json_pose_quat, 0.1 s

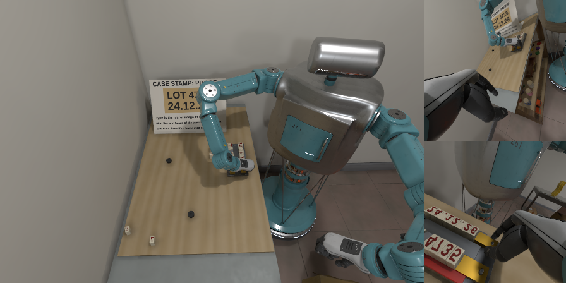R 339 -169 42, -29 -22 -93, -64 77 2, 10, tips 16 28 124, 16 61 126, 7 45 63. L 586 258 261, -2 2 -100, -6 100 2, 21, tips 15 -22 125, 15 -72 126, 7 -43 74. Base. Camera 940 154 925, -53 -46 -72, -64 76 -1
{"right": {"position": [0.339, -0.169, 0.042], "rotation": [0.178, 0.335, -0.924, 0.055], "gripper": 0.010, "thumb": [0.016, 0.028, 0.124], "index": [0.016, 0.061, 0.126], "middle": [0.007, 0.045, 0.063]}, "left": {"position": [0.586, 0.258, 0.261], "rotation": [0.011, 0.030, -0.999, -0.010], "gripper": 0.021, "thumb": [0.015, -0.022, 0.125], "index": [0.015, -0.072, 0.126], "middle": [0.007, -0.043, 0.074]}, "base": [0.000, 0.000, 0.000]}

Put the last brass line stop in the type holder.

{"right": {"position": [0.339, -0.168, 0.040], "rotation": [0.173, 0.351, -0.918, 0.058], "gripper": 0.000, "thumb": [0.018, 0.044, 0.119], "index": [0.018, 0.046, 0.120]}, "left": {"thumb": [0.016, -0.022, 0.125], "index": [0.015, -0.071, 0.126], "middle": [0.007, -0.043, 0.073]}}
